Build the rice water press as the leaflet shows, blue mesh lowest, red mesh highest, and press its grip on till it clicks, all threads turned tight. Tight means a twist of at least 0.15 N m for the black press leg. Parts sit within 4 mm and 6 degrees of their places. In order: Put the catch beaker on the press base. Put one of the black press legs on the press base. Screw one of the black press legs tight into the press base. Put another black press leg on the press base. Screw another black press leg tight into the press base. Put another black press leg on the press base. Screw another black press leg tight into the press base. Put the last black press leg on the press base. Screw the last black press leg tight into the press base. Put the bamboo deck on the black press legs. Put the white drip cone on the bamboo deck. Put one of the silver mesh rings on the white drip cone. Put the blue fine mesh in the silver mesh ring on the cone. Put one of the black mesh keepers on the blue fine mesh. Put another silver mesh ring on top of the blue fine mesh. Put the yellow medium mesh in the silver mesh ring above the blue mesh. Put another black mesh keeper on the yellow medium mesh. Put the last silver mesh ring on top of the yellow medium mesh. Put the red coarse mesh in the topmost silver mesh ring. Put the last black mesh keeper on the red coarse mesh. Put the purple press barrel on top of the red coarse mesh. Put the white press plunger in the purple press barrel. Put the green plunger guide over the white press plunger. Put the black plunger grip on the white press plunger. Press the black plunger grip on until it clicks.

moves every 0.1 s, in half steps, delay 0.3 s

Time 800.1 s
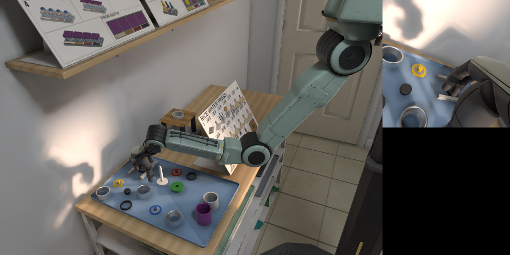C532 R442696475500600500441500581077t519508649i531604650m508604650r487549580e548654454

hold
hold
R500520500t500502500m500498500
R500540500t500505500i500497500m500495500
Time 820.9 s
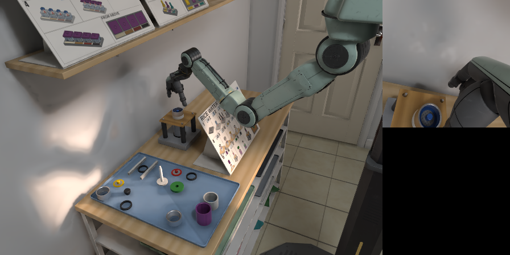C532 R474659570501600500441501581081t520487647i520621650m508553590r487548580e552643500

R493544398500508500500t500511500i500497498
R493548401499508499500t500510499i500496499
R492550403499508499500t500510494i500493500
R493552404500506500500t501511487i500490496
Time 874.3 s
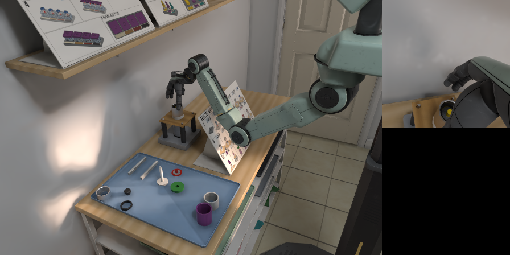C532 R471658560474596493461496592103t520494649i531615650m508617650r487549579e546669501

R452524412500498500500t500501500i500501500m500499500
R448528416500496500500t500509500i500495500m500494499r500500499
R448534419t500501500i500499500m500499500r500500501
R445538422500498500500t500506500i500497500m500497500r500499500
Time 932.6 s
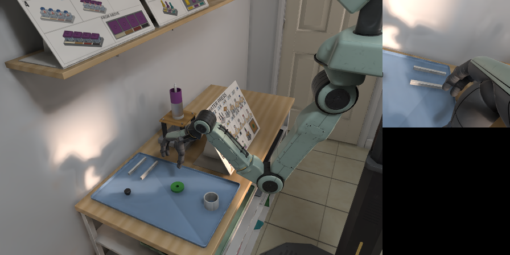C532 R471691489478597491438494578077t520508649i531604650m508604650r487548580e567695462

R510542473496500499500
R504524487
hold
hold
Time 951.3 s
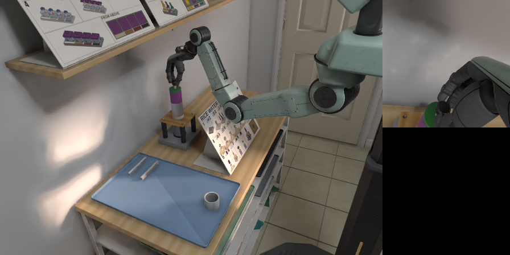C532 R474635570482598490440497580022t519534649i531575651m508575650r487552568e542649518

R510478493509500508500t500496500i500504500m500504500
R513490487514502497500t500498500i500505500m500504500r500498503
R514500483520504488500t500501500i500503500r500499506
R515504481522504486500r500499506
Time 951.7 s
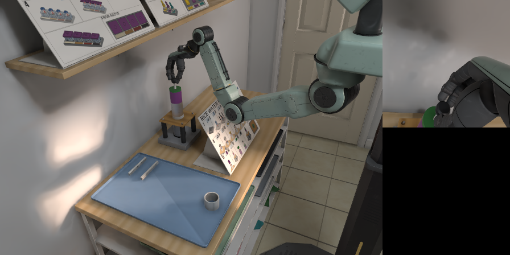C532 R474631570475597494441490580025t519532649i531577650m508577650r487552568e543651518

R517506483520504486500r500499507
R513506487515502487500r500499505
R508504491510502490500r500498505
R504502496i500499500
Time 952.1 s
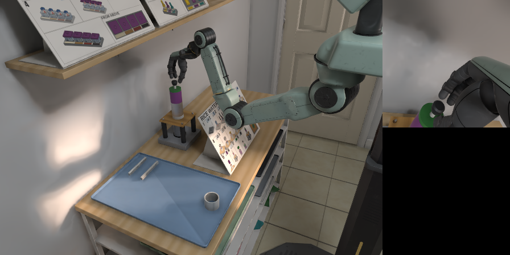C532 R478630568481598508442482579031t519531649i531581650m508581650r487551573e542654513

R501500499501500499500
hold
hold
R499506501
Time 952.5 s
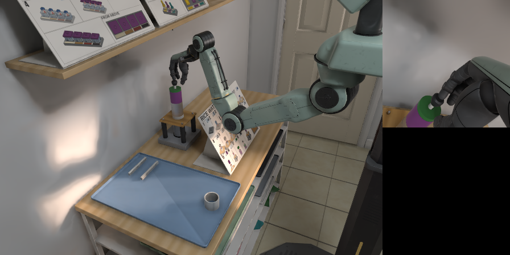C532 R480631566487598516442480579030t519532649i531581650m508581650r487548579e540656509

R499512501
R500514503
R501516501
R500522500
R499526501
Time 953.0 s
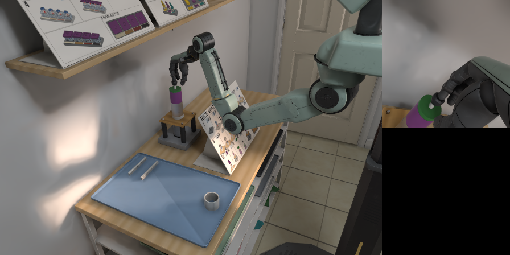C532 R480632566487598517442479578030t519532649i531580650m508581650r487548579e541657509

R497532503i500499500
R499536504i500499499
hold
R496534504i499497500
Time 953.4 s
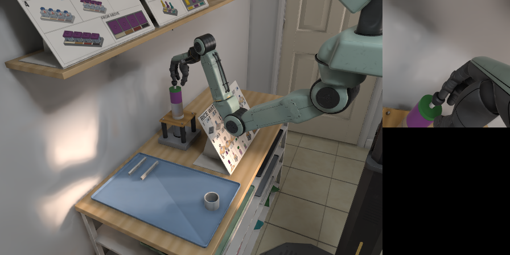C532 R480632566485597518442477578031t519532649i531582650m508581650r487548579e541659508

Ri499496500
hold
R497530506i499496500
R497516506
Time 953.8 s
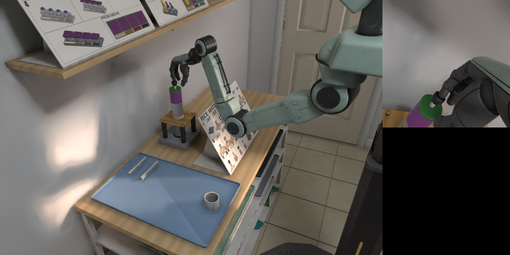C532 R480633566484597519442475578031t519532649i531583649m508581650r487548579e542660508

R496500504i499495501
R494490506493500496500
R493484507490498502500i500497500
R489484511483496509500i500500499
R485490516478496514500i501502500
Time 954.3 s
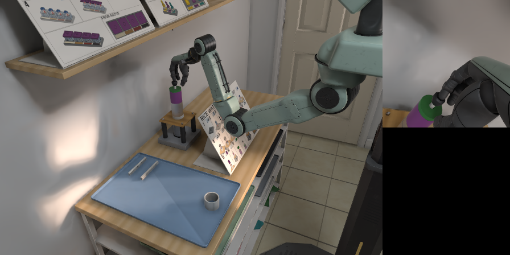C532 R480632566486597518442477578030t519532649i530580650m508581650r487548579e541659508

R483494517475496517500i501503500
R483500517475496514500
R489510511477498506500i500501500
R494520506482500496500
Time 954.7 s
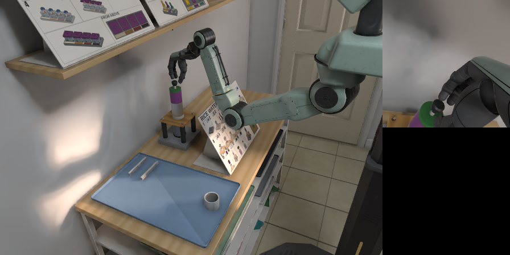C532 R477630568480598506441483579029t519532649i530578650m508581650r487548579e542653514

R497524503487500490500
R499522501493500493500
R500514500497500497500
hold
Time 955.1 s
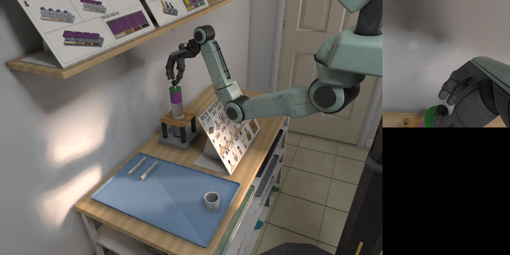C532 R474632570476596488440495580030t519532649i531580650m508581650r487548579e544649519

hold
hold
Rt500503500i500498500m500497500
R499502501t500506500i500495500m500494500
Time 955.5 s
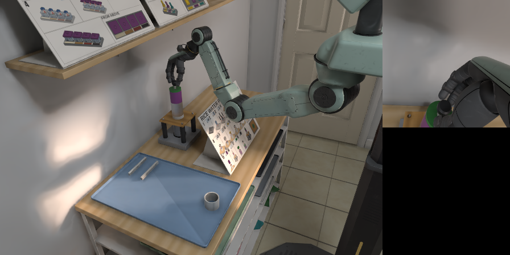C532 R474635570479597485440500580030t519532649i531580650m508581650r487548579e544649519

Rt500506500i500495500
Rt500506500i500495500m500494500
Rt500500499i500494500m500500499
Rt501505498i499498499m500497498
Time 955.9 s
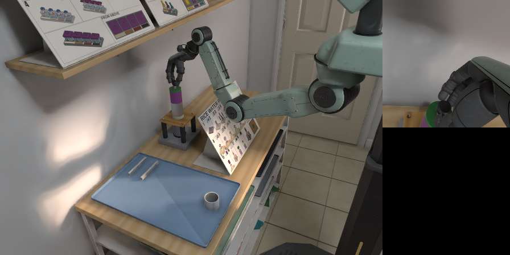C532 R474635570479597485440500580023t519535649i531577650m508577650r487548579e544649519

Rt501510497i499498499m500495498r500500497
Rt501510498m500496499r500500496
R501492499t501507498
R501484499t500506499r500500496
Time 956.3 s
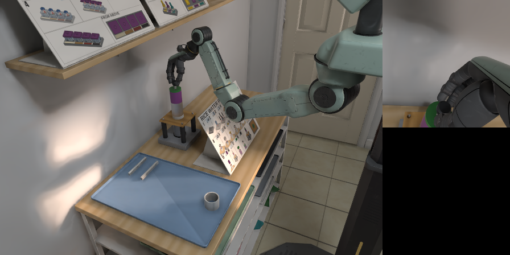C532 R474635570479597485440500580021t519535649i531575650m508576650r487548579e544649519

R500480500
R500482500r500501497
R500484500
R500484500
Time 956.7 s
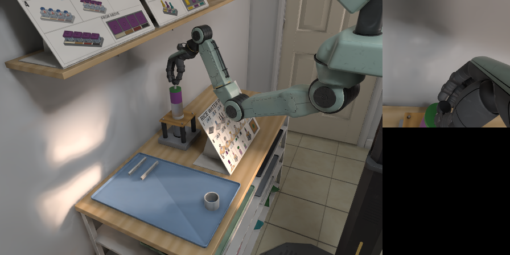C532 R474633570479597485440500580021t519536649i531576650m509576650r487548574e543648520

Rr500501498
R500496500
hold
hold
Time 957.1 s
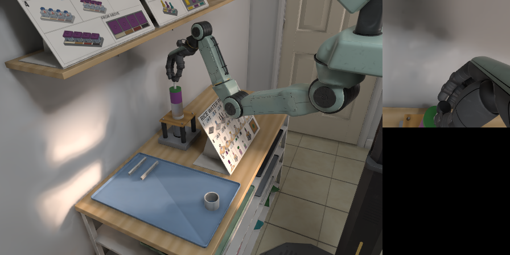C532 R474630570479597485440500580021t519536649i531576650m509576650r487549572e542645521

R501512499
R501524499
R501526499
R500522500
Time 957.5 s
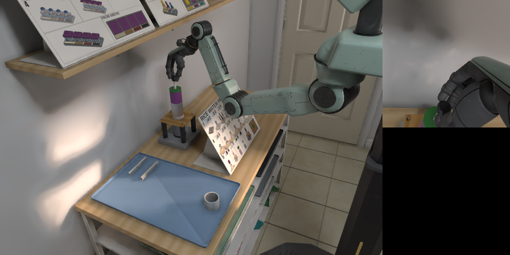C532 R474630570479597485440500580021t519536649i531576650m509576650r487550570e542645521

R500514500
hold
hold
Rt500503499i500499499m500498499
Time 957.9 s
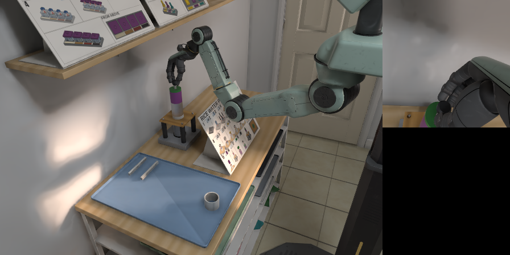C532 R475635570479597485440500580021t519536649i531576650m509576650r487550570e544649519

R500498500t501500500i500499500m500499500
Rt500499500i500501500m500501500
R500496500
R500494500t500499500i500502500m500502500
R501490499t500499500i500502500m500502500
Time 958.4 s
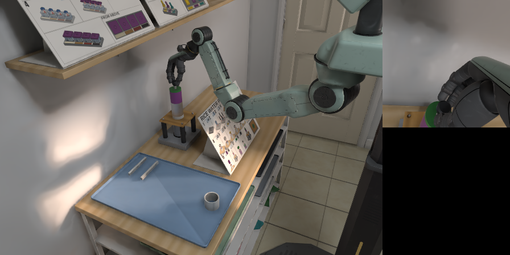C532 R475635570479597485440500580022t520535649i531576650m509577650r487550570e544649519

R503474500t500495500i500505500m500505500
R509460508501500501500t500493500i500508500m500507500r500499504
R531470528504500504500t500491500i500510500m500509500r500499506
R553486549509500508500t500490500i500510500m500510500r500499507
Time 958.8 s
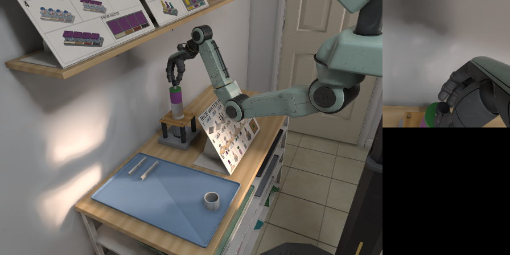C532 R475633570479597485440500580026t520533649i531578650m509579650r487550570e544648520

R562488563513500510500t500489500i500510500m500510500r500499505
R560480564513500510500i500507500
R556472560511502508500r500500502
R549474556509502506500
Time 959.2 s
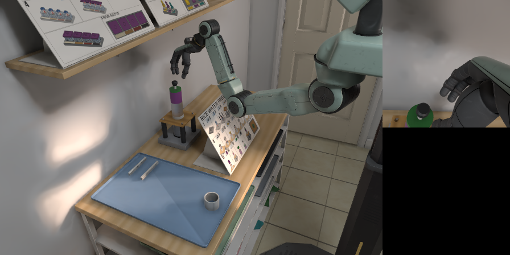C532 R482628578475596490441493580048t519523649i531590650m509590650r487549577e547646524

R539486543506500503500
R527502529503498503500
R512506514
hold
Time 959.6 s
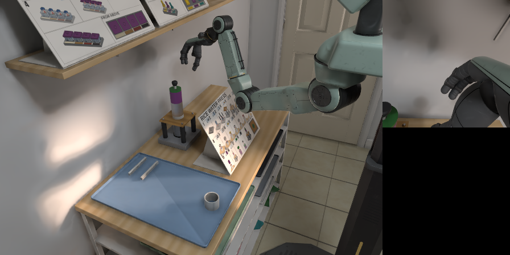C532 R494622591470595497442484580059t519517649i531595650m509595650r487548580e556646531

R499500499
hold
hold
hold
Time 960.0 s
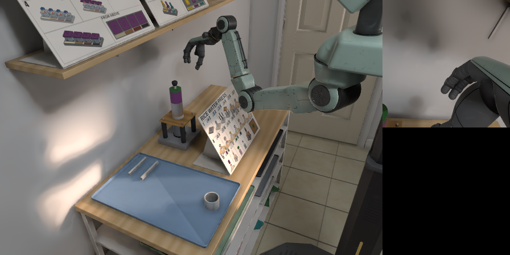C532 R496623594469595498441483579059t519517649i531595650m509595650r487548580e560646533

hold
hold
hold
hold
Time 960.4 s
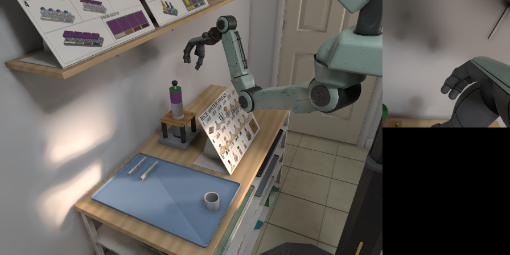C532 R496623594469595498441483579059t519517649i531595650m509595650r487548580e560646533

hold
hold
hold
hold
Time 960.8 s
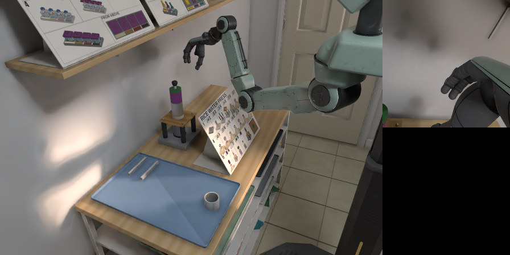C532 R496623594469595498441483579059t519517649i531595650m509595650r487548580e560646533

hold
hold
hold
hold
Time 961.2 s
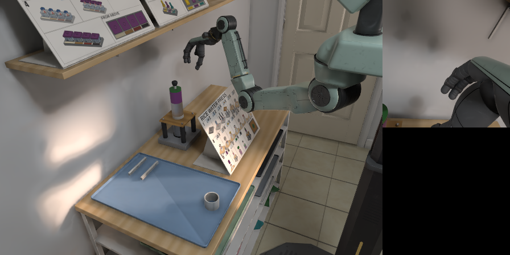C532 R496623594469595498441483579059t519517649i531595650m509595650r487548580e560646533

done
